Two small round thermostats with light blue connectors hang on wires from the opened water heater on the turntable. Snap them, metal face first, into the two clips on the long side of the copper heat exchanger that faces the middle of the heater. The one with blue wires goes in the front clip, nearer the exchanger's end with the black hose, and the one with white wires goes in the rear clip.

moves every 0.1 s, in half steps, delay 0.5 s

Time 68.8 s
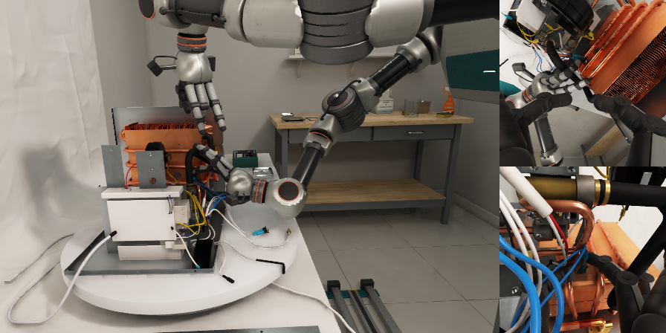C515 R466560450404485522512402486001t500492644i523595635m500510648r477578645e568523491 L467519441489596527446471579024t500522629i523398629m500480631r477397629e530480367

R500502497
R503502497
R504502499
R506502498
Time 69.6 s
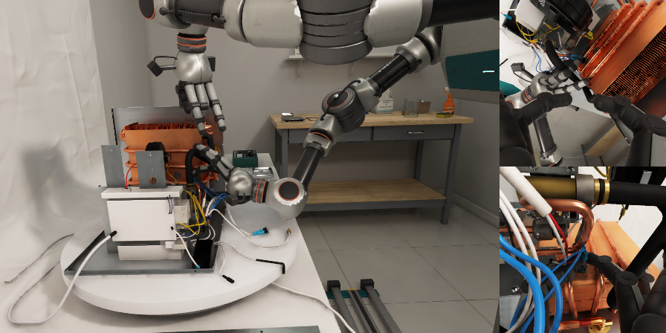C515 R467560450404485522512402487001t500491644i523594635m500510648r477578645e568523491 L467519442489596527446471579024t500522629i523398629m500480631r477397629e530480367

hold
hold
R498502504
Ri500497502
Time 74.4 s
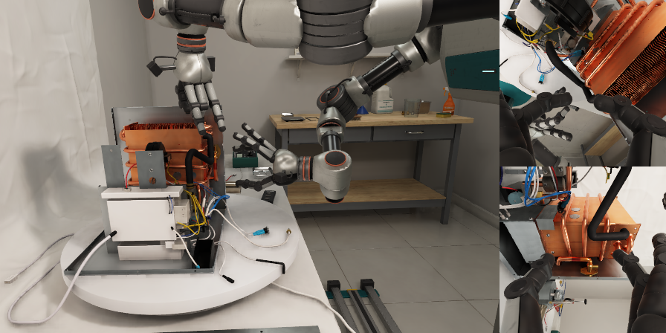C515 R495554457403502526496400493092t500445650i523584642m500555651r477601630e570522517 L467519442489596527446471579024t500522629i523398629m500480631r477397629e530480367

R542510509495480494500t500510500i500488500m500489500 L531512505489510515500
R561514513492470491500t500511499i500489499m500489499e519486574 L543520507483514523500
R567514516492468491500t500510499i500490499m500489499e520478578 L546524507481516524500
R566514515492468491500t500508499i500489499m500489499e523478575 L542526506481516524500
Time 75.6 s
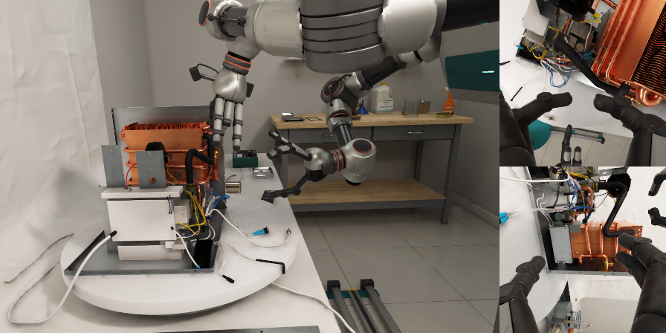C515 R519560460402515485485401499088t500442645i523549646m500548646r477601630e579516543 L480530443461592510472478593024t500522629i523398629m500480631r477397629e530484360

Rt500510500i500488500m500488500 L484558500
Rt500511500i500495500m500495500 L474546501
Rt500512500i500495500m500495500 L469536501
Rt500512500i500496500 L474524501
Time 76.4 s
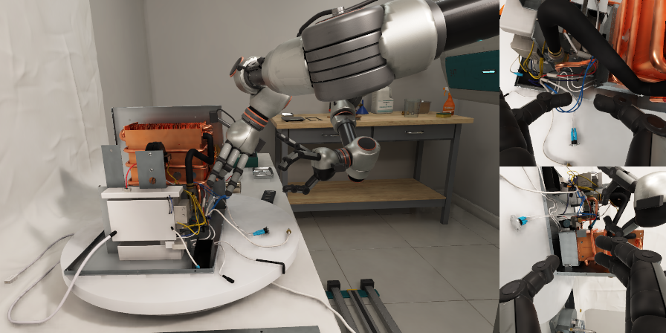C515 R524561461404517476482402500043t500462645i523524647m500523647r477601630e584515550 L479556442442581501490492599024t500522629i523398629m500480631r477397629e532493361

Rt500506500 L496504501500500503500
Rm500501500r500503497 L489510499
Rt500504499i500498499m500498499 L486516499498500504500t500499500
Rt500502500i500501500m500501500r500504497 L486516502500502506500
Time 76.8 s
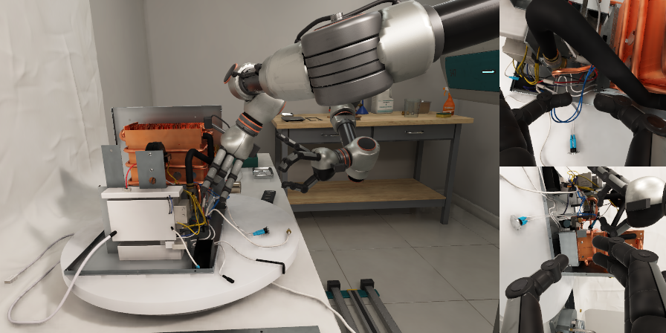C515 R524561461404517476482402500030t500472645i523521647m500520647r477601630e584515550 L477558442442581501490492599024t500522629i523398629m500480631r477397629e533494363

Ri500501500 L486516502500502506500
L484516500
Rr500501499 L487512501500500503500
hold
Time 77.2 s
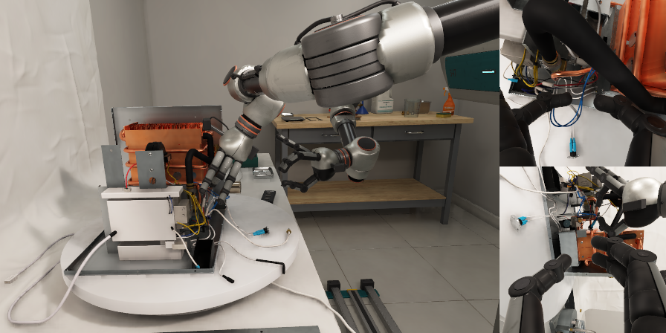C515 R524561461404517476482402500024t500477645i523519647m500519646r477600632e584515550 L475559442440580500490492599024t500522629i523398629m500480631r477397629e533495363

hold
hold
L497498500t500496500m500505500
hold
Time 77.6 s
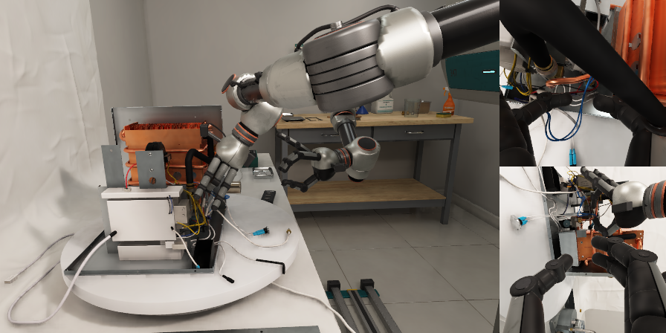C515 R524561461404517476482402500023t500478645i523520646m500520646r477603629e584515550 L472563442438578501492493599023t500521629i523398629m500480631r477397629e533497364

Lt500496500m500505500
Lt500497500m500505500
Lt500497500m500505500
Lt500497500m500505500
Lt500496500m500505500
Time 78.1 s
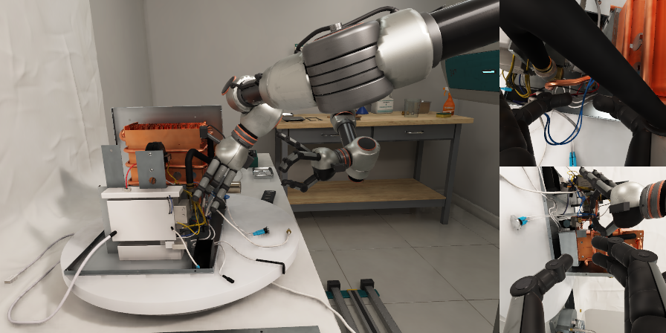C515 R524561461404517476482402500023t500478645i523520646m500520646r477603629e584515550 L472563442437578501492493599022t500520629i523398629m500481631r477397629e533497365

Lt500496500m500505500
Lt500496500m500505500
Lt500496500m500505500
Lt500495500
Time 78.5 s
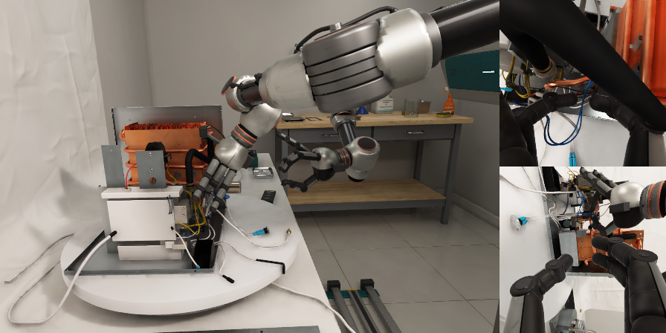C515 R524561461404517476482402500023t500478645i523520646m500520646r477603629e584515550 L472563442437578501492493599012t500517629i523398629m500487631r477397629e533497365

Lm500506500
Lt500495499
Lt500494499
hold
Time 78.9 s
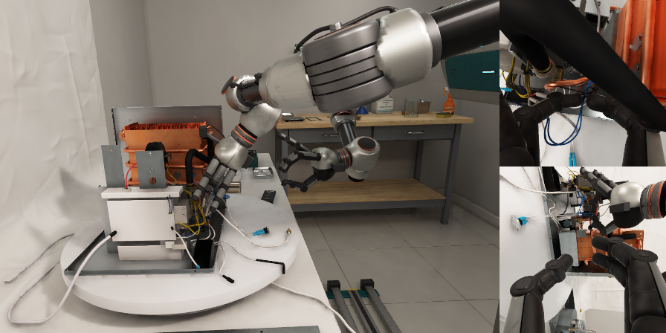C515 R524561461404517476482402500023t500478645i523520646m500520646r477603629e584515550 L472563442437578501492493599002t500513629i523398629m500493631r477397629e533497365

Lt500498498m500505497
Lt500495496i500502502m500511493r500502502
Li500506505r500506505
Li500508507m500510494r500508506
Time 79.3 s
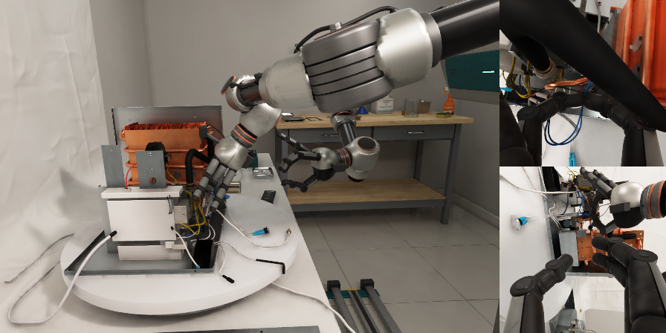C515 R524561461404517476482402500023t500478645i523520646m500520646r477603629e584515550 L472563442437578501492493599000t500510630i523398629m500497632r477397629e533497365

L503496497i500507506r500507506
L507490496i500506505r500506505
L509486495i500505503r500507505
L508484493t500494496i500504503m500511493r500505504
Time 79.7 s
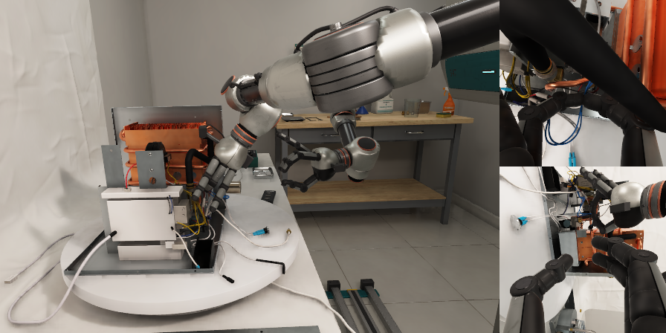C515 R524561461404517476482402500023t500478645i523520646m500520646r477603629e584515550 L472563442437578501492492599000t500509630i523398630m500496633r477398630e533497365

L508484493t500493495i500503502m500512492
L509486492t500495496i500505503m500510493
L506490495i500502501m500509494
Lt500495497i500502501
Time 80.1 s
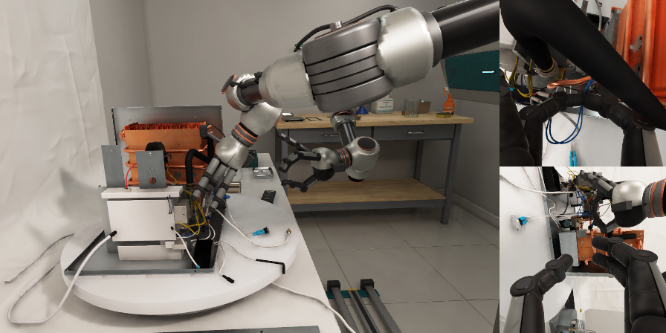C515 R524562461404517476482402500023t500478645i523520646m500520646r477603629e584515550 L472562442437578501492492599000t500508630i523406636m500496633r477405636e533496364

Li500502501
L501500502i500503502
Lr500498498
Li500502501
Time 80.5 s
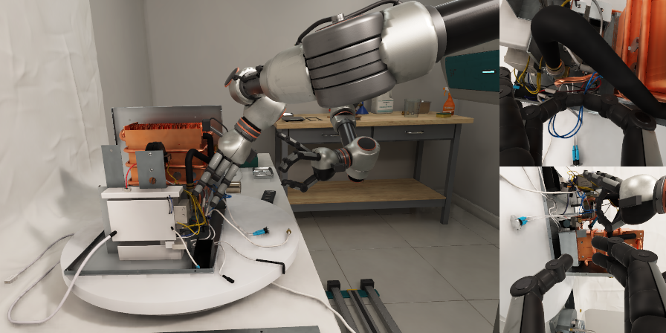C515 R524561461404517476482402500023t500478645i523520646m500520646r477603629e584515550 L474559440437578501492492599000t500508630i523411640m500496633r477412641e533495361

L502496499i500501500
L503488497
L506480495i500501500
L509478495i500503501
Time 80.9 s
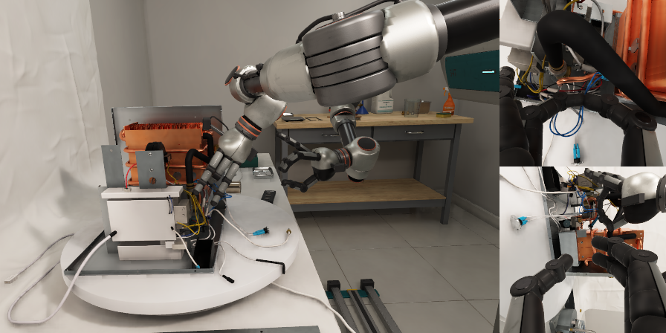C515 R524561461404517476482402500023t500478645i523520646m500520646r477603629e584515550 L474558440437578501492492599000t500509630i523414641m500496632r477412641e533494361

L513478497
L517482498
L523486499i500501501
L526492499
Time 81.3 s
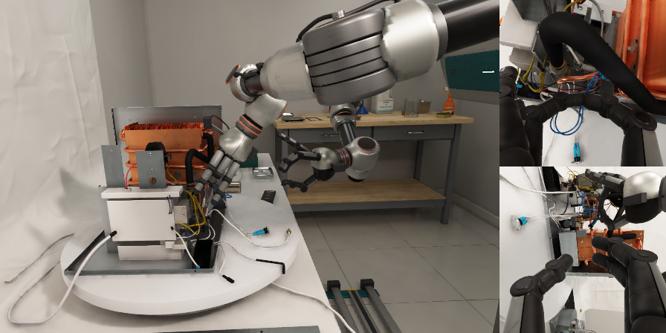C515 R524561461404517476482402500023t500478645i523520646m500520646r477603629e584515550 L475557440437578501492492599000t500509630i523416642m500496632r477415642e533494360

L527496500
L530500501
L531502502
L530506503
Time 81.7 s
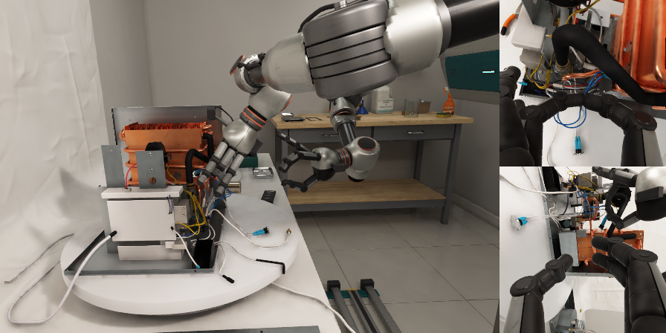C515 R524561461404517476482402500023t500478645i523520646m500520646r477603629e584515550 L478552439437578501492492599000t500509630i523419643m500496632r477415643e532492358

L524510503
L514506501
hold
hold
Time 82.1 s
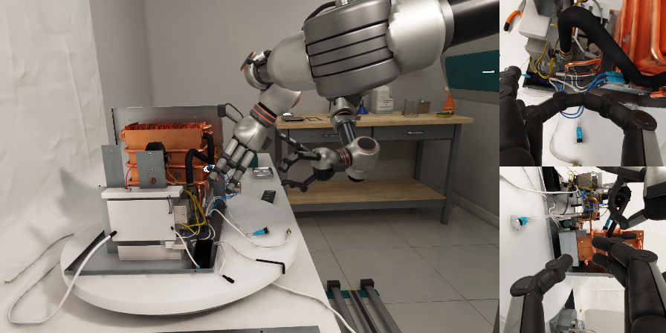C515 R524561461404517476482402500023t500478645i523520646m500520646r477603629e584515550 L484551439437578501492492599000t500509630i523419644m500496632r477415643e532492357

hold
hold
hold
hold
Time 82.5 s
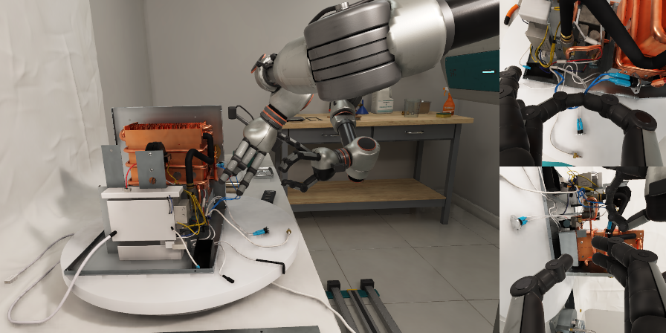C515 R524561461404517476482402500023t500478645i523520646m500520646r477603629e584515550 L489553439437578501492492599000t500509630i523419644m500496632r477415643e533493357

L486506491
L474510483
L470510481
L468510485
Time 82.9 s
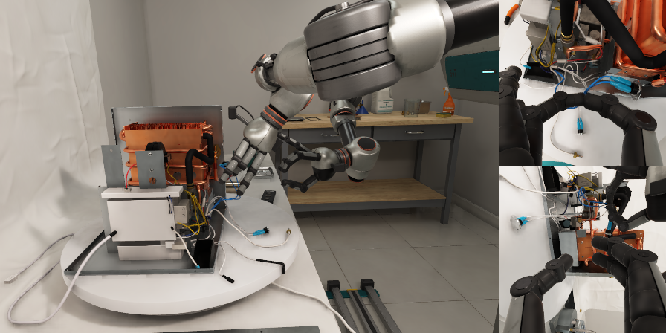C515 R524561461404517476482402500023t500478645i523520646m500520646r477603629e584515550 L489552439437578501492492599000t500509630i523419644m500496632r477415643e533493357

L467510492
L466510498
L467510502
L470510502
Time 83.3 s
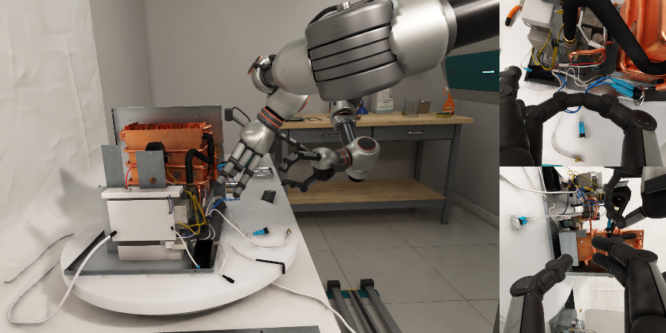C515 R524561461404517476482402500023t500478645i523520646m500520646r477603629e584515550 L486554438437578500491493599000t500509630i523419644m500496632r477415643e533493356

L474508504
L477506504
L487504503
L496502501
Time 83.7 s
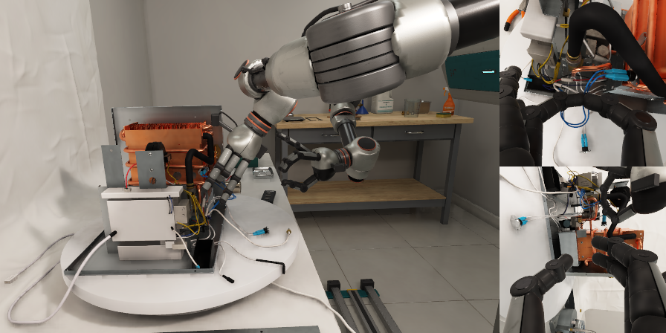C515 R524561461404517476482402500023t500478645i523520646m500520646r477603629e584515550 L479556435437578500491492599000t500509630i523419644m500496632r477415643e533493355

hold
hold
hold
L507488502
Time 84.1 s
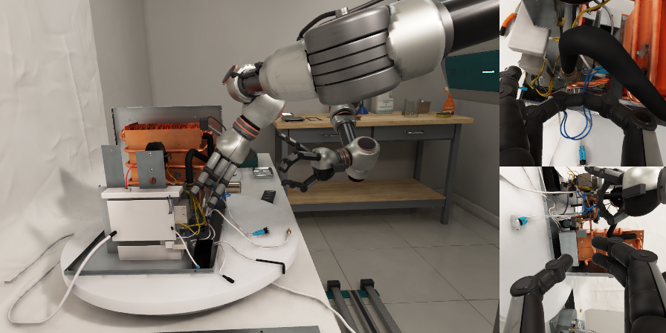C515 R524561461404517476482402500023t500478645i523520646m500520646r477603629e584515550 L473558436437578501491492599000t500509630i523419644m500496632r477415643e533494358

L515476502
L524476503
L528482505
L531486505
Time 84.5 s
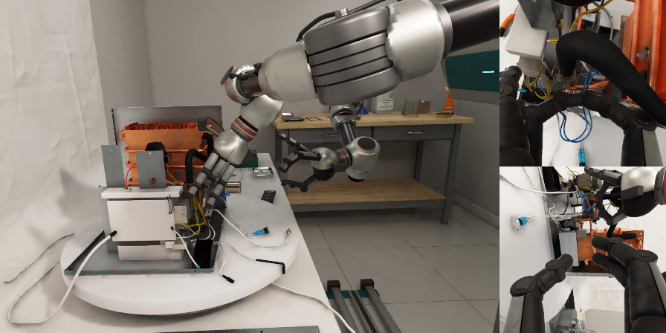C515 R524561461404517476482402500023t500478645i523520646m500520646r477603629e584515550 L472558436437578501491492599000t500509630i523419644m500496632r477415643e533494358

L534490505
L536496505
L539500506
L539504506
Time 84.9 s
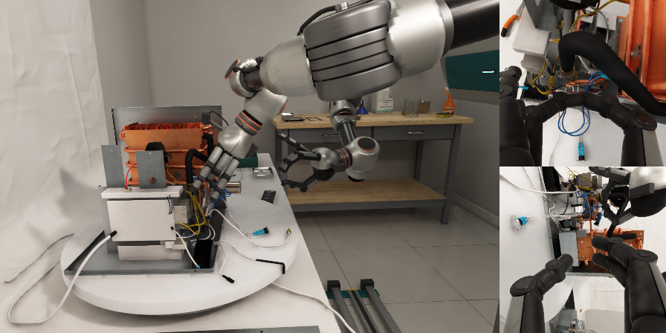C515 R524561461404517476482402500023t500478645i523520646m500520646r477603629e584515550 L475554437437578501492492599000t500509630i523419644m500496633r477415643e533492357

L535506504
L520506501
hold
L500500500
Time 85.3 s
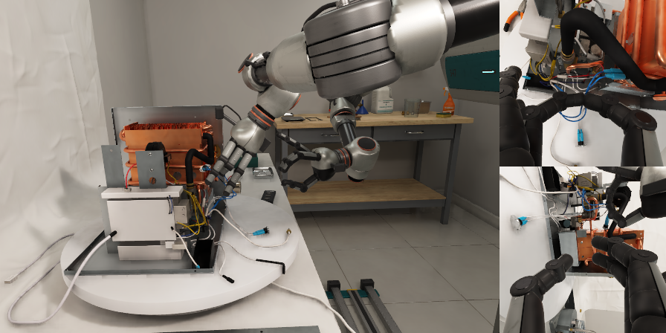C515 R524561461404517476482402500023t500478645i523520646m500520646r477603629e584515550 L483552438437578501492492599000t500509630i523419644m500496633r477415643e532492356

hold
hold
hold
hold
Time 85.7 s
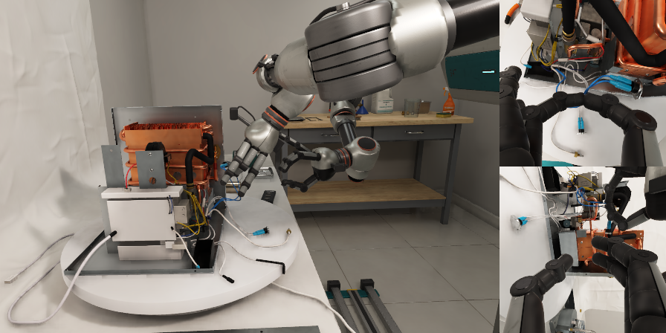C515 R524561461404517476482402500023t500478645i523520646m500520646r477603629e584515550 L490553439437578501492492599000t500509630i523419644m500496633r477415643e533493356

R474492507492492499500
R448482513480486499500
R438480514477484498500e493458522
R437480510477484498500t500501500e495468515
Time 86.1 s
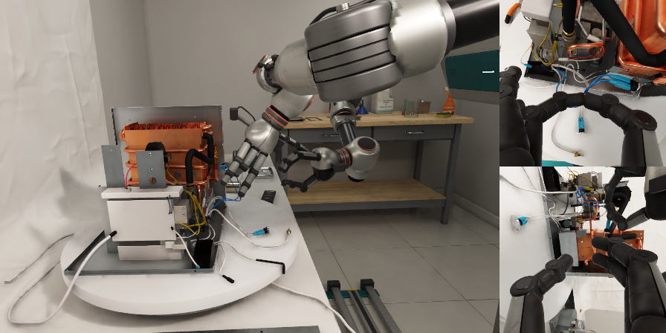C515 R524561461404517476482402500023t500478645i523520646m500520646r477603629e584515550 L490553439437578501492492599000t500509630i523419644m500496633r477415643e533493356

R436482505478484496500i500499500m500499500e496478511
R438484501479484497500e500492506 L500500500
R439484497486488499500e497502497
R444486493493494498500
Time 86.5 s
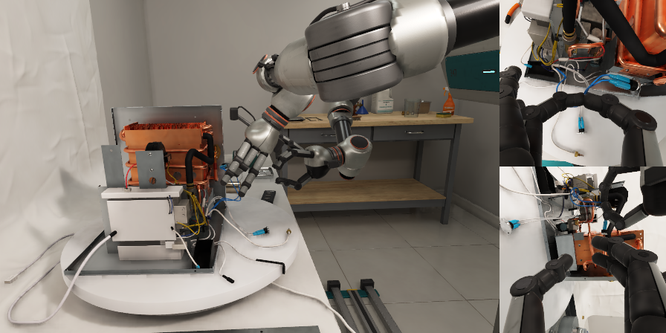C515 R518560462406515470482402506024t500478645i523520646m500520646r477603629e584511552 L490553439437578501492492599000t500509630i523419644m500496633r477415643e533493356

R451488489
R460490487
R477496491
hold
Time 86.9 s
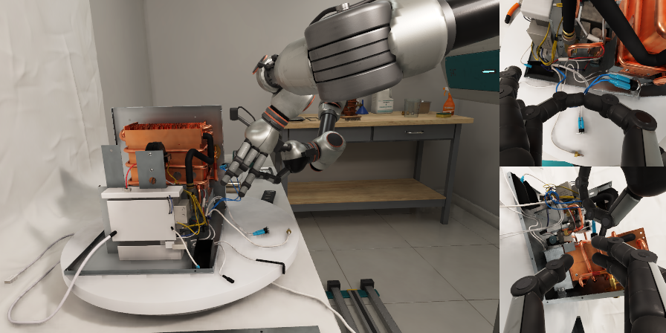C515 R504555463410511457479404520022t500479645i523519646m500519646r477603629e583507554 L490553439437578501492492599000t500509630i523419644m500496633r477415643e533493356

hold
hold
hold
R491498492
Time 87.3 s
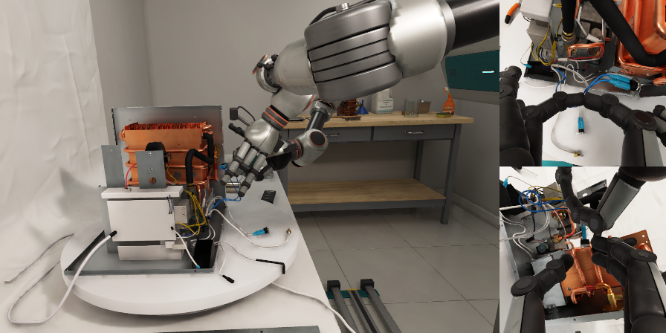C515 R493553461412510454478405523022t500479645i523519646m500519646r477603629e580507551 L490553439437578501492492599000t500509630i523419644m500496633r477415643e533493357

R481498485
R479498481
R480498480
R481498482e483498480
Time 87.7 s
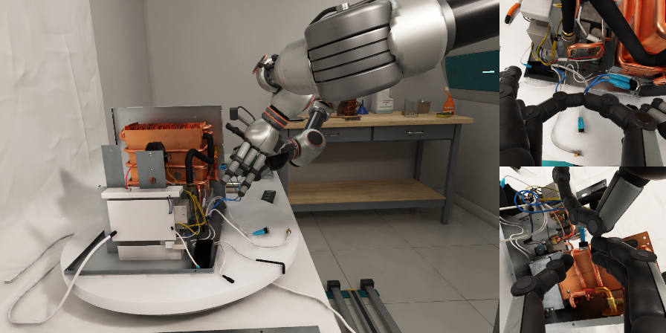C515 R492553461412510454478405523022t500479645i523519646m500519646r477603629e579507550 L490553439437578501492492599000t500509630i523419644m500496633r477415643e533493357

R486498481e483496480
R488500484
R490500485
R493500492
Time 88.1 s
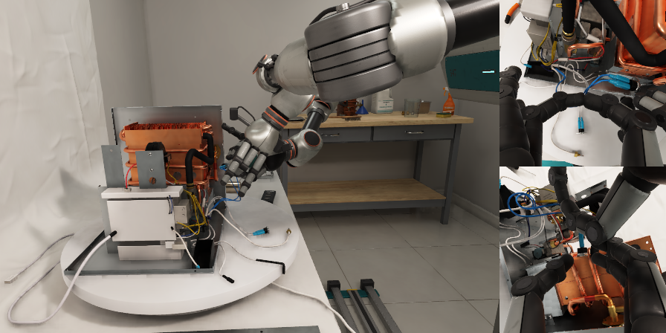C515 R489552458412510454478405523022t500479645i523519646m500519646r477603629e577507548 L490553439437578501492492599000t500509630i523419644m500496633r477415643e533493357

hold
R500500500
Rt500503500i500498500m500498500
Rt500505500i500496500m500496500
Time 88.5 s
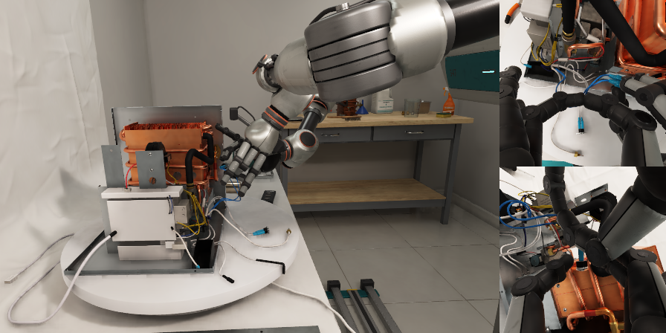C515 R485552454412510454478405523022t500479645i523519646m500519646r477603629e574507544 L490553439437578501492492599000t500509630i523419644m500496633r477415643e533493357

Rt500505500i500496500m500496500
Rt500505500i500495500m500496500
Rt500505500i500495500m500496500
Rt500504500i500495500m500496500
Ri500499500m500499500
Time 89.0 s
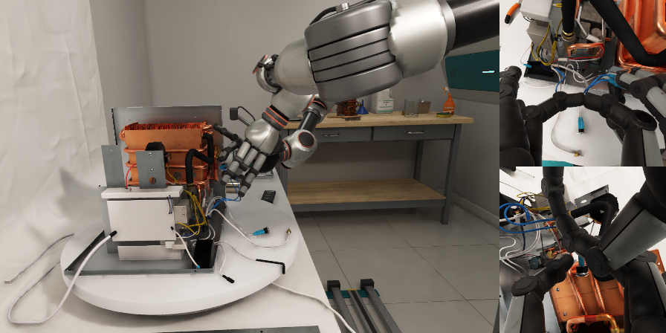C515 R485552453412510455478405523021t500480645i523519646m500519646r477603629e574507542 L490553439437578501492492599000t500509630i523419644m500496633r477415643e533493357

Rt500506498i500496499m500496499r500497503
Rt500501500i500499500m500499500r500499500
Rt500505498i500496499m500496499r500498502
Rt500509496i500493497m500493497r500496503
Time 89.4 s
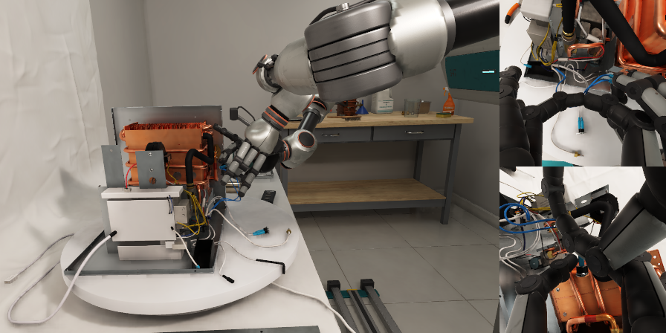C515 R485552453412510455478405523011t500485645i523513646m500514646r477603629e574507542 L490553439437578501492492599000t500509630i523419644m500496633r477415643e533493356

Ri500493497m500492497r500494505
Ri500495498r500493505
Rt500506498i500498500r500494505
Rt500504499i500501501m500495499r500493505
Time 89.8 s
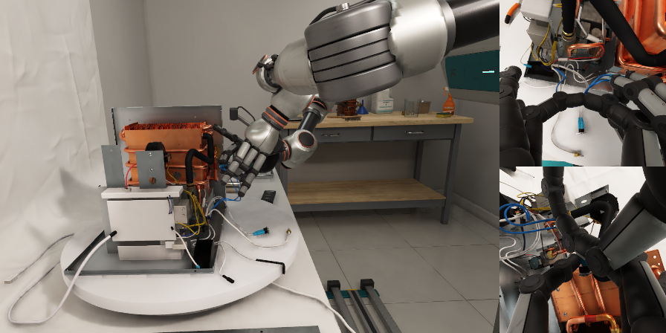C515 R485552453412510455478405523005t500489644i523510646m500512646r477602630e574507542 L490553439437578501492492599000t500509630i523419644m500496633r477415643e533493356

Rt500503499r500493504
Rt500502499i500501500m500496498r500497502
Rt500501499i500501500m500497498
Rt500499500i500501501m500497499r500500499
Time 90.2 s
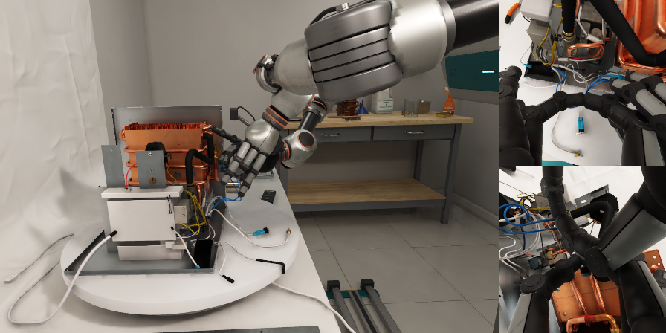C515 R485552453412510455478405523002t500491644i523506644m500511646r477595635e574507542 L490553439437578501492492599000t500509630i523419644m500496633r477415643e533493357

Ri500502501r500502498
Rt500501500i500501500
Ri500499500m500497499
hold
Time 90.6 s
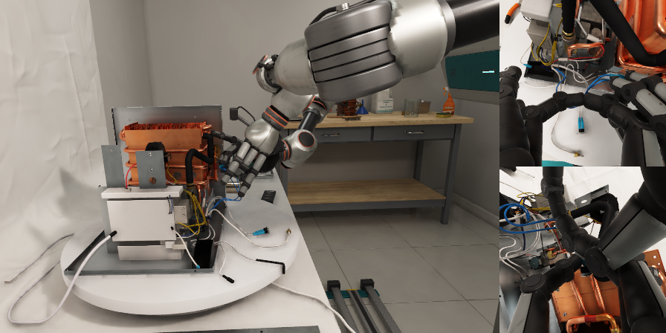C515 R485552453412510454477405523003t500491644i523507646m500511647r477587641e574507543 L490553439437578501492492599000t500509630i523419644m500496633r477415643e533493357

Ri500499500 L503500500504500499500
L510498502513500499500
Rr500502499 L513496502516500500500
Rt500501500m500498499r500503498 L513496502518500500500
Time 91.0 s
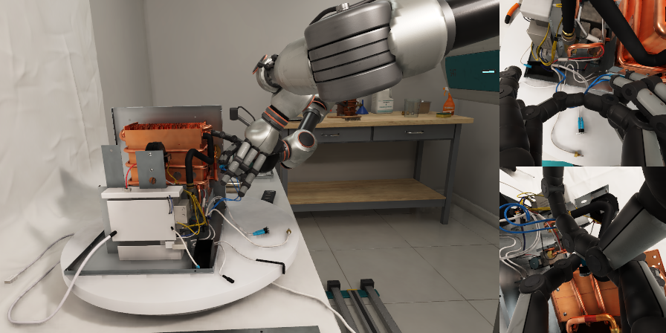C515 R485552453412510454478405523004t500489644i523509646m500511647r477589639e574507542 L490553439437578501492492599000t500509630i523419644m500496633r477415643e533493357

Ri500501500r500504497 L514496504520500499500
Rr500504497 L515496505520502499500
Rt500501500m500499500r500504497 L510496502513502499500
Rr500504497 L506498500506500500500
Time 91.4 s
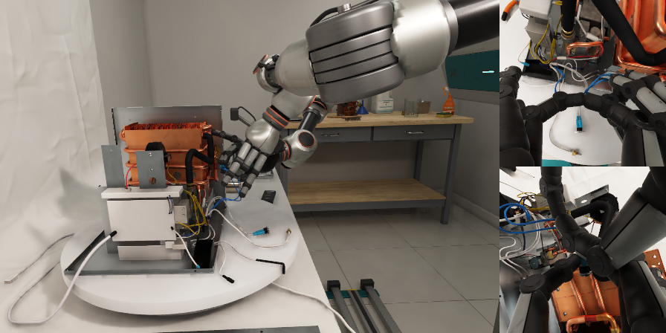C515 R485552453412510454477405523004t500489645i523508646m500511647r477590638e574507543 L491553439437578504491488599000t500509630i523419644m500496633r477415643e533494355

hold
Rr500503498 L500500500
hold
L501500502500502500500
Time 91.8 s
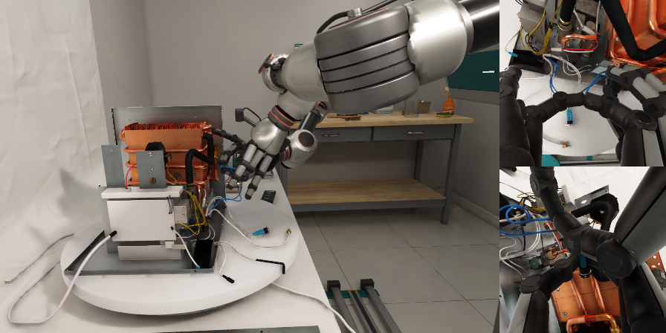C515 R485552453412510454477405523004t500489645i523509646m500511646r477594636e574507543 L494552440438577515492474596000t500509630i523419644m500496633r477415643e535496349

Rr500501499 L504502502500506500500
L505504503500508500500
L505504503500508500500
L507504505500510500500
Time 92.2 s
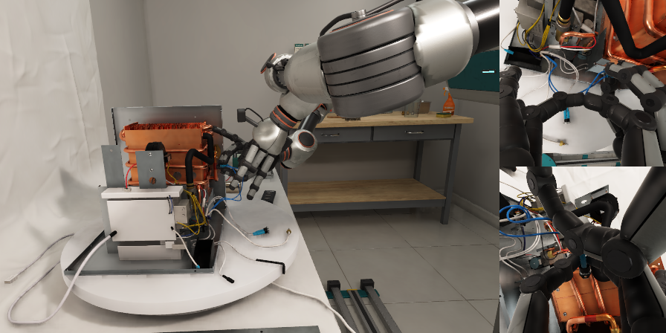C515 R485552453412510454478405523005t500489645i523509646m500511647r477598633e574507542 L494552440438576517492472596000t500509630i523419644m500496633r477415643e535496348

L507504505500510500500
L505504503500508500500
L505504503500508500500
L505504503500508500500
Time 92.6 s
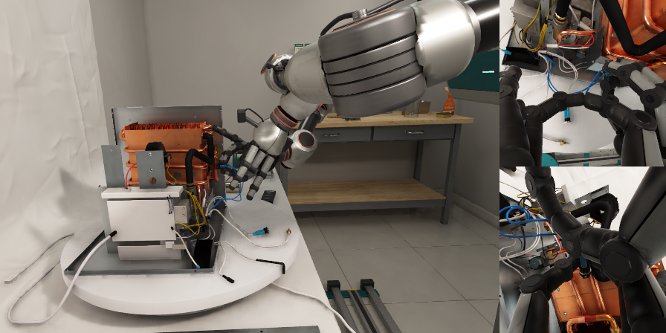C515 R485552453412510454478405523005t500489645i523509646m500511647r477600632e574507542 L495552441439576519495472596000t500509630i523419644m500496633r477415643e535496347

hold
hold
hold
Lt500496497i500498499m500507495r500494496
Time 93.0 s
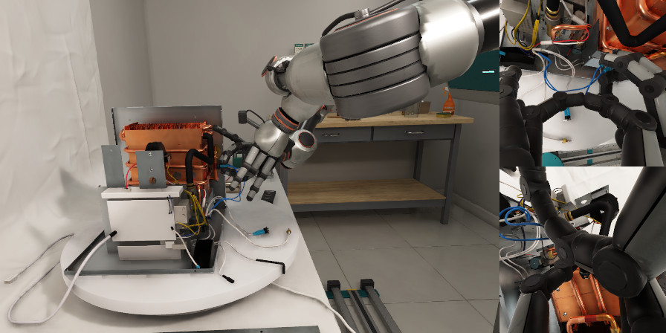C515 R485552453412510454478405523005t500489645i523509646m500511647r477600631e574507542 L496553442440576524502472596000t500509630i523419644m500496633r477415643e536496346

Lt500502498i500490494m500498497r500493496
Lt500509499i500483489m500489498r500488491
Lt500511499i500482488m500486499r500484488
Lt500510500i500487491m500487500r500488490
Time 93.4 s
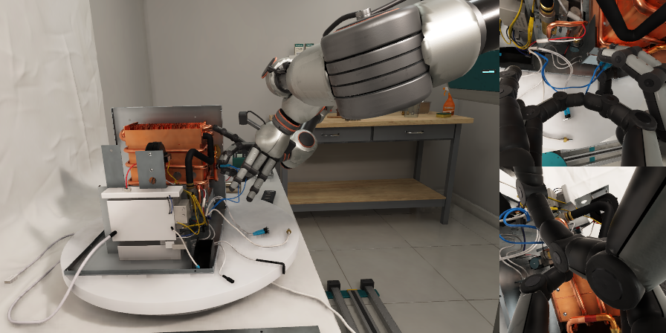C515 R485552453412510454478405523005t500489645i523509646m500511647r477600631e574507542 L497554443441576526505472596000t500509630i523419644m500496633r477415643e536496345

Lt500506500i500492494
Lt500502500m500497500
Lt500501500
hold
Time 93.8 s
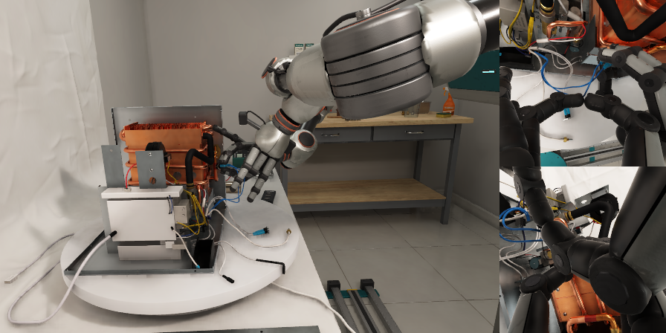C515 R485552453412510454478405523005t500489645i523509646m500511647r477600631e574507542 L497554443441576526505472596000t500511629i523412640m500494631r477410639e536496345

hold
L506494495t500501500m500499500
L519482486
L524470482500498497500t500501500
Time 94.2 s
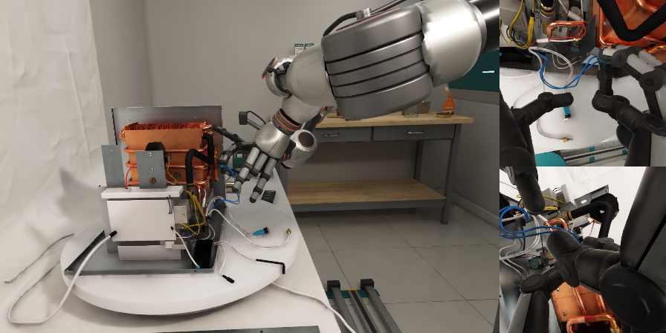C515 R485552453412510454478405523005t500489645i523509646m500511647r477600631e574507542 L497554442441576526505472596021t500520629i523398630m500481631r477398630e536496345

L518462481502496493500m500499500
L507454483504494489500
L498446483504490483500
L494440484504486478500
